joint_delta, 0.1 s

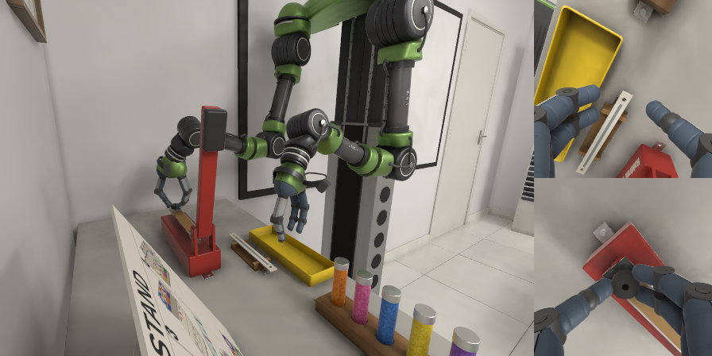R joints -14 12 95 -29 -79 -133, 577 -152 901, -1 0 -100, -82 57 1, 17, tips 0 -17 144, 12 17 146, -12 18 147. L joints -3 -14 127 -17 -77 -156, 422 236 928, -1 0 -100, 92 39 0, 42, tips 0 30 146, 12 -29 147, -12 -29 147. Torso joints 683. Base. Camera 764 662 1176, -53 -81 -23, -84 54 2

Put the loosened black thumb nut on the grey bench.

R515482528576558359486t500513495i500489496m500489495 L500499500500501500501t500500500i500499500m500499500 B500500500
